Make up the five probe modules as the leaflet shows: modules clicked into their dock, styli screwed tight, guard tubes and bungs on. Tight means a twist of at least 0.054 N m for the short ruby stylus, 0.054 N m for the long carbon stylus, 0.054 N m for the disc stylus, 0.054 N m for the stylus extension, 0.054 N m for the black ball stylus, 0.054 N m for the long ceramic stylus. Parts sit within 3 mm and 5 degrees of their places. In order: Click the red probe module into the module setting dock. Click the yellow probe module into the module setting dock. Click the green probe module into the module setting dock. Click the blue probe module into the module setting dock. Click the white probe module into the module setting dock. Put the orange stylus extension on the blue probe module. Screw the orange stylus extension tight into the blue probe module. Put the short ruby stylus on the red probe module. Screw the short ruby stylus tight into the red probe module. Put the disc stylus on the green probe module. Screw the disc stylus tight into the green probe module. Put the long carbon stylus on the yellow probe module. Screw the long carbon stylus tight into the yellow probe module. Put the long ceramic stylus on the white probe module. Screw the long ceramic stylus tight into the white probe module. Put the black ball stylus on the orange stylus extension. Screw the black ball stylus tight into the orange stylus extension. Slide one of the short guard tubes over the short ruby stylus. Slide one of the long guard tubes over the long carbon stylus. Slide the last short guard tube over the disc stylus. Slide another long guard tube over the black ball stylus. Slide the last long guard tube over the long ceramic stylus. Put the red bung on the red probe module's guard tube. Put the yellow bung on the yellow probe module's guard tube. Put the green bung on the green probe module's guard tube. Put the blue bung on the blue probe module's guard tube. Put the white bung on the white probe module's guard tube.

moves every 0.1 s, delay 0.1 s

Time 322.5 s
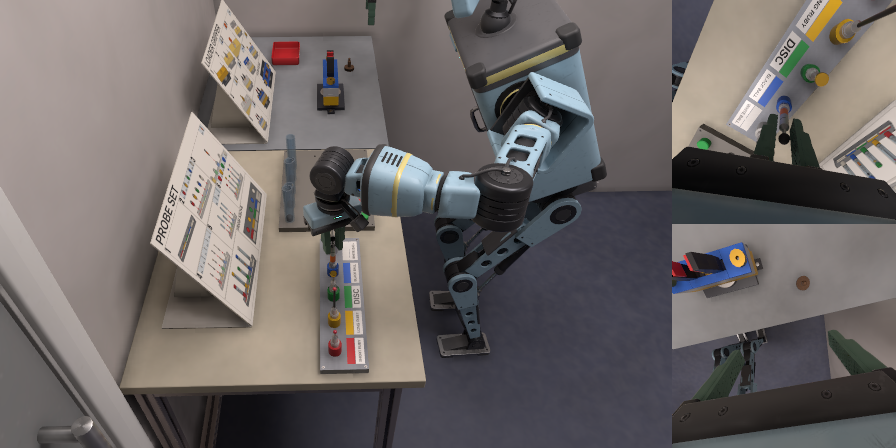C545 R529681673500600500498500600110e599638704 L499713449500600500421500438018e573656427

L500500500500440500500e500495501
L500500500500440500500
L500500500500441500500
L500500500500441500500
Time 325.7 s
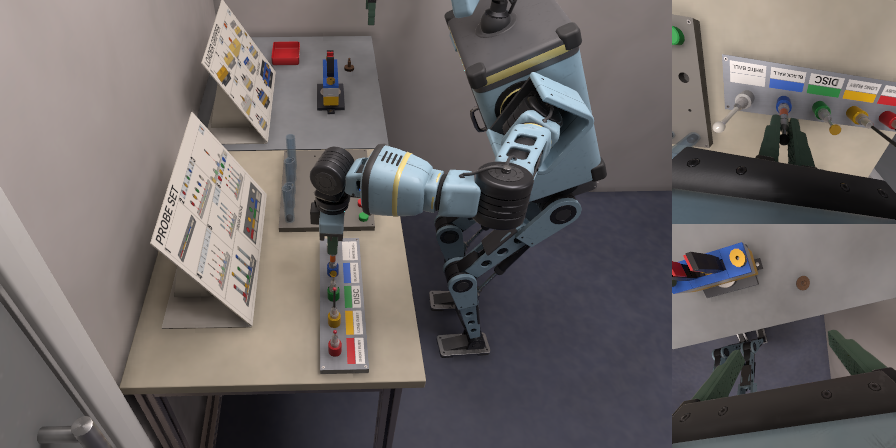C545 R529681673500600500498500600110e599638704 L499713449499600500473500404011e574655428

L500500500500560500500
L500500500500560500500e501499500
L500500500500560500500
L500500500500559500500
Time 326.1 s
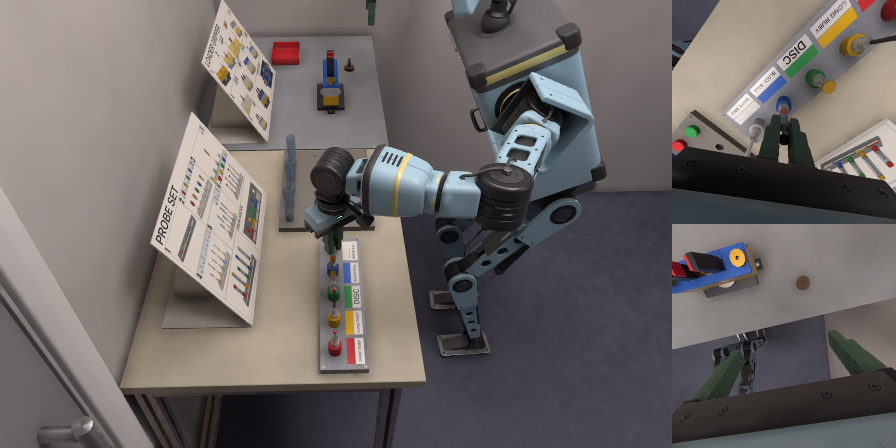C545 R529681673500600500498500600110e599638704 L499713449499600500408499460011e574656427

L500500500500559500500
L500500500500559500500e501499500
L500500500500560500500
L500500500500560500500
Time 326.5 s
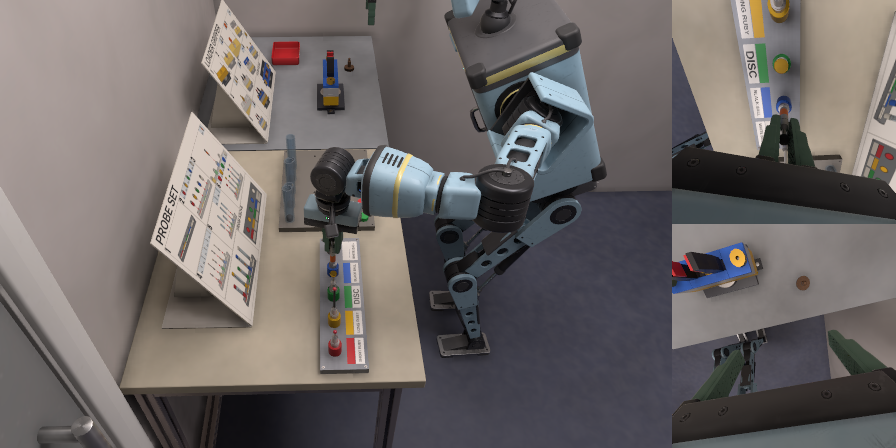C545 R529681673500600500498500600110e599638704 L499713449499600501411499545011e574657427

L500500500500560500500
L500500500500559500500
L500500500500559500500e499498501
L500500500499555500500
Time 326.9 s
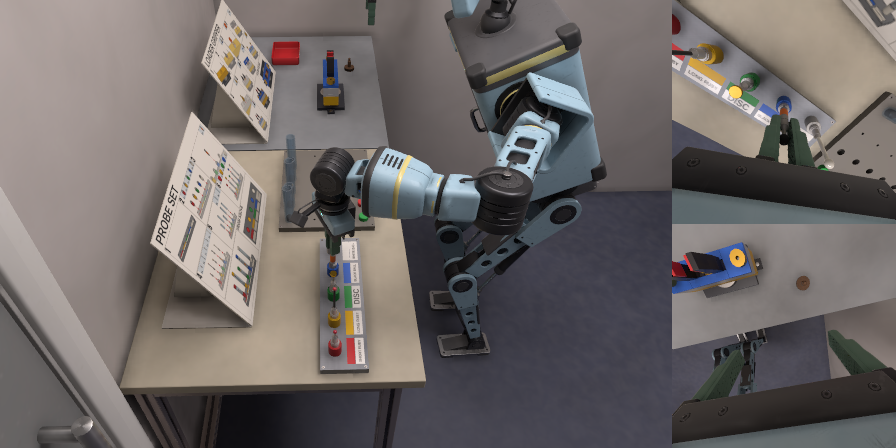C545 R529681673500600500498500600110e599638704 L499714449499600501478499598011e574657427

L500500500499536500500
hold
hold
L500500500500500500500
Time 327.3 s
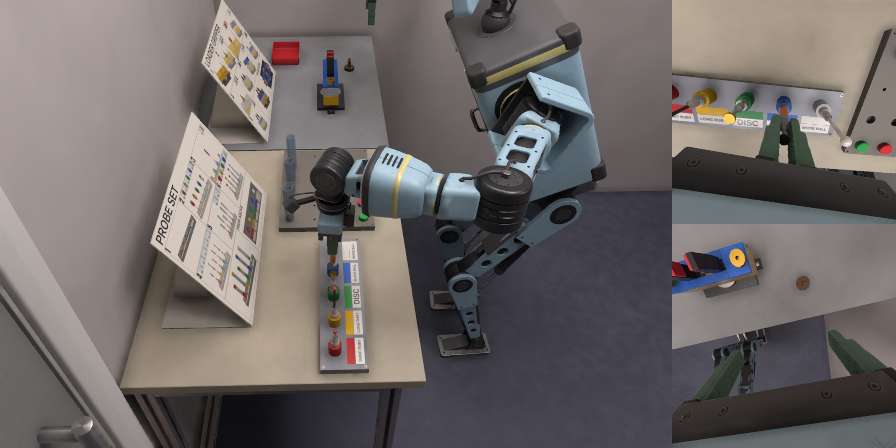C545 R529681673500600500498500600110e599638704 L499714449499600501510499599011e574657427

hold
L500500500500496500514
L500500500500476500507
L500500500500454500500
L500500500500443500500e501499500
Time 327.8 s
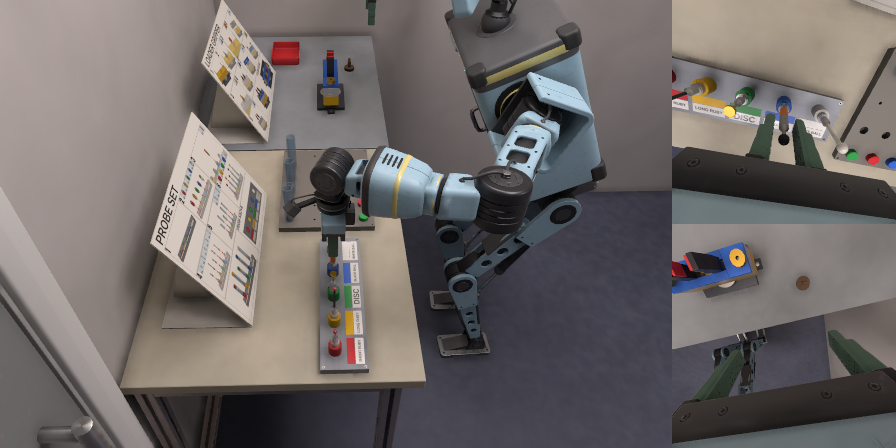C545 R529681673500600500498500600110e599638704 L499714449499600500476499597018e574658427

L500500500500441500500
L500499500500441500500e499497501
L500500500500441500500
L500500500501441500500
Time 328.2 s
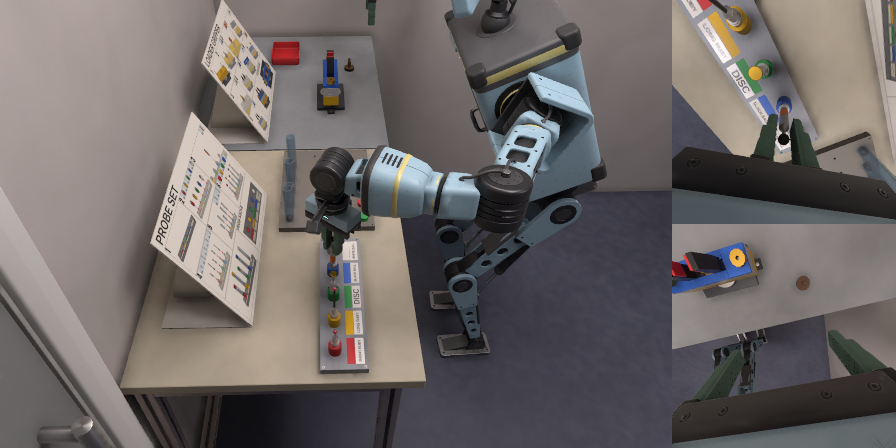C545 R529681673500600500498500600110e599638704 L499713449500600500410500544018e573657427

L500500500501441500500e501498500
L500500500500441500500
L500500500500442500500
L500501500500442500500e499497501
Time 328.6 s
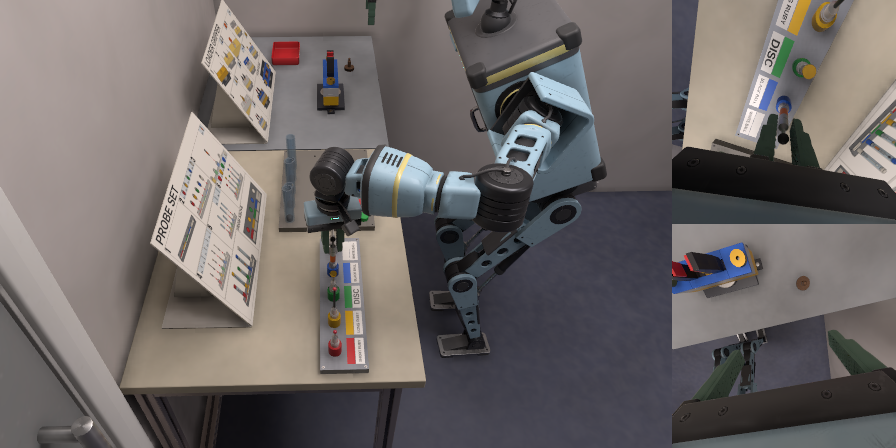C545 R529681673500600500498500600110e599638704 L499714449500600501409500459018e574657427

L500500500500441500500
L500499501500441500500
L501500500500441500500
L500500500500441500500e499497501
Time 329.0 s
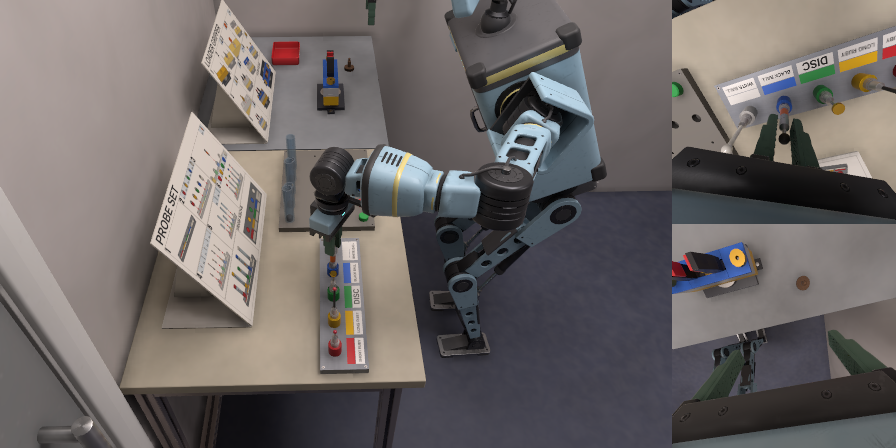C545 R529681673500600500498500600110e599638704 L499713449500600500472500404018e574656427

L500500500500441500500
L500499500500441500500
L500500500500441500500e499497501
L500500500500441500500
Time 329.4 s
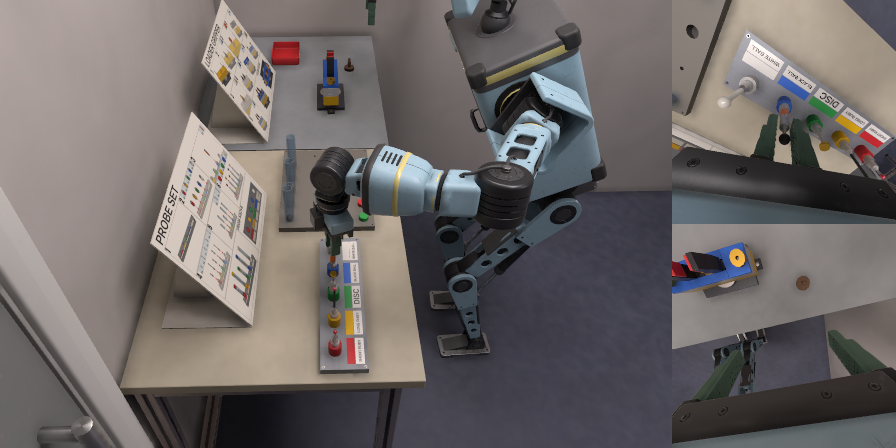C545 R529681673500600500498500600110e599638704 L499714449500600500556501417018e574655428

L500500500500441500500
L500500500500442500500e499497501
L500500500500442499500
L500500500500441500500
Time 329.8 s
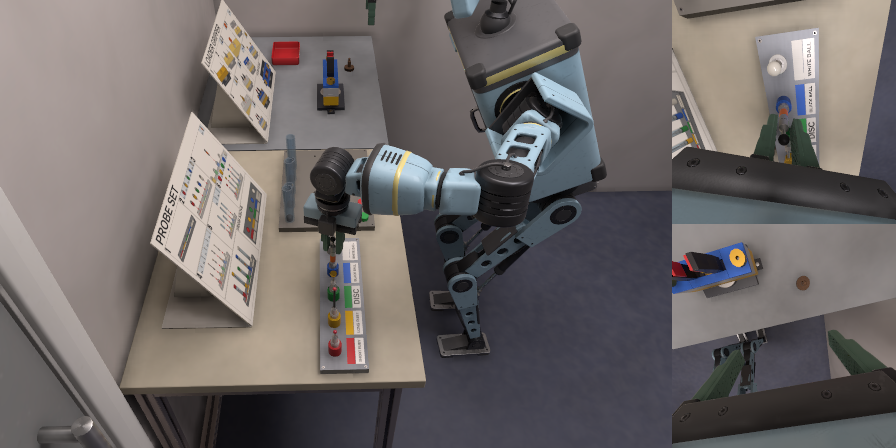C545 R529681673500600500498500600110e599638704 L499713449500600500599500489018e573654428

L500501500500441500500
L500500500500441500500e500495501
L500500500500445500492
L500500500500465500500
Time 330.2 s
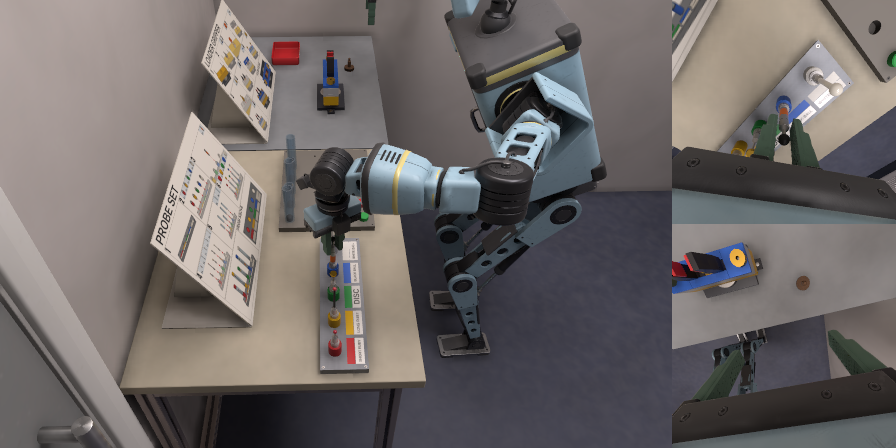C545 R529681673500600500498500600110e599638704 L499713449499600500573500568012e574653428

L500501500500487500495
hold
L500501500500505500500
L500501500500525500500
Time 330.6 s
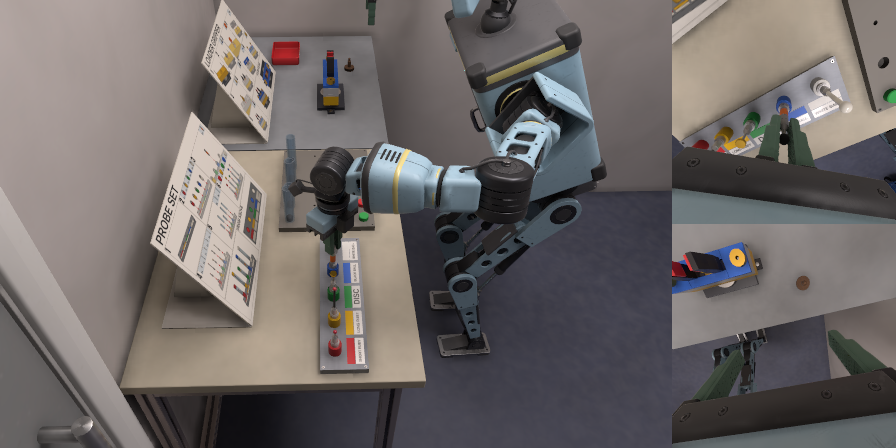C545 R529681673500600500498500600110e599638704 L499713449499600500567500574011e574653428

L500501500500546500500
L500501500500557500500e500500500
L500501500500559500500
L500501500500559500500
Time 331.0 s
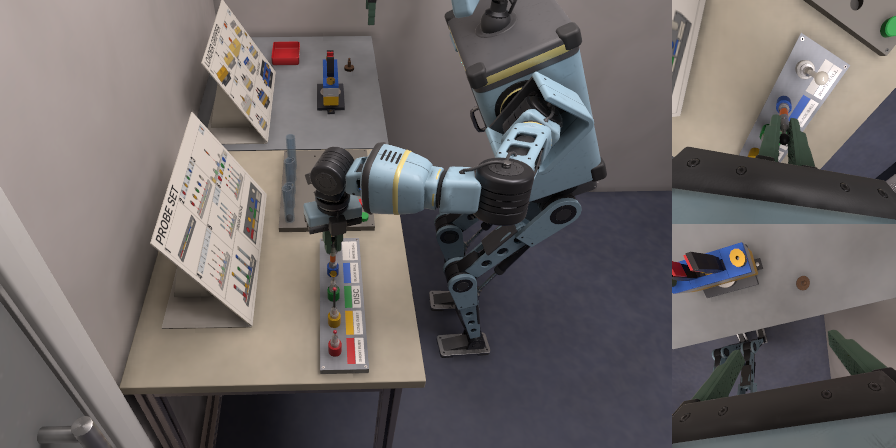C545 R529681673500600500498500600110e599638704 L499713449499600500600501508011e574653428

L500501500500559500500
L500501500500558500500
L500501500500559500500e501499500
L500501500500559500500
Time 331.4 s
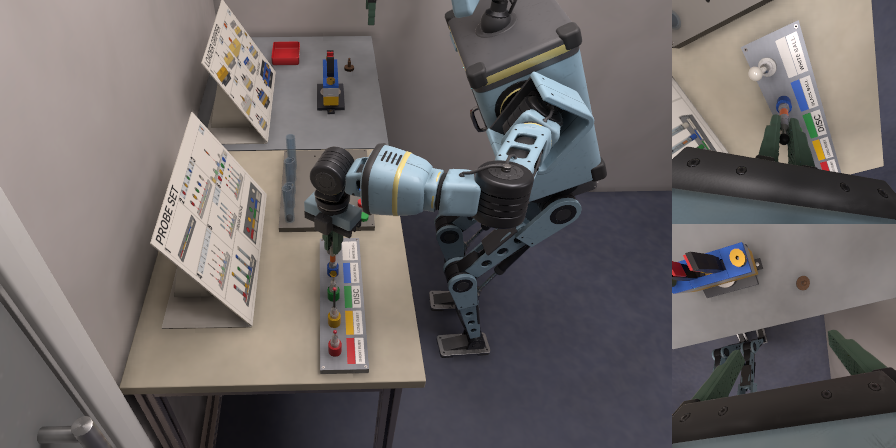C545 R529681673500600500498500600110e599638704 L499713449499600500570501429011e574654428

L500501500500559500500
L500501500500559500500
L500501500500559500500
L500501500500559500500e500500500
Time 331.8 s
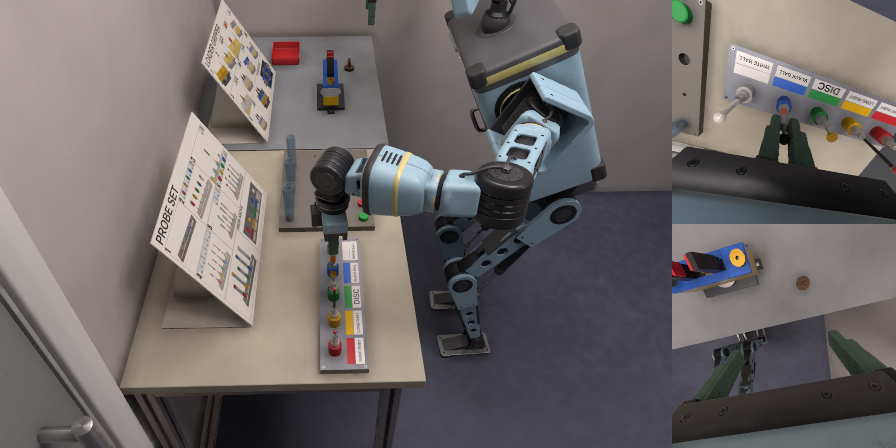C545 R529681673500600500498500600110e599638704 L499713449499600500490500400011e574656427

L500501500500559500500
L500501500500559500500
L500501500500559500500
L500501500500559500500e500500500
